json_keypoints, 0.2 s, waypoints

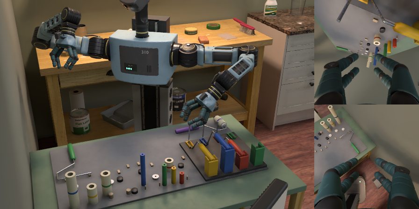R 382 -262 341, 53 -3 -85, -5 -100 0, 37, tips 19 -27 131, 19 27 131, -19 27 131, -19 -27 131. L 459 317 188, 49 -59 -64, 65 74 -18, 36, tips 18 26 131, 19 -26 131, -19 -26 131, -19 25 131. Base. Camera 1762 555 950, -85 -24 -46, -27 96 -1
{"right": {"points": [318.1, -258.8, 442.9, 383.1, -233.5, 341.1, 380.2, -290.6, 341.1], "thumb": [18.6, -26.8, 131.0], "index": [18.6, 26.6, 131.0], "middle": [-18.6, 26.6, 131.0], "ring": [-18.6, -26.6, 131.0]}, "left": {"points": [399.9, 387.2, 265.4, 476.9, 337.4, 183.2, 441.0, 296.2, 193.3], "thumb": [18.4, 25.9, 131.1], "index": [18.6, -25.9, 131.4], "middle": [-18.6, -25.6, 130.7], "ring": [-18.6, 25.4, 130.6]}, "base": [0.0, 0.0, 0.000]}

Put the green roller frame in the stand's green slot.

{"right": {"points": [318.1, -258.8, 442.9, 383.0, -233.4, 341.2, 380.2, -290.5, 341.1], "thumb": [18.6, -26.1, 130.9], "index": [18.6, 27.0, 130.7], "middle": [-18.6, 27.0, 130.7], "ring": [-18.6, -27.1, 130.7]}, "left": {"points": [414.3, 346.9, 264.4, 490.0, 301.9, 178.2, 448.8, 264.4, 179.7], "thumb": [18.4, 25.4, 131.0], "index": [18.6, -25.8, 131.4], "middle": [-18.6, -25.3, 130.7], "ring": [-18.6, 24.9, 130.5]}, "base": [-0.1, 0.1, 0.000]}
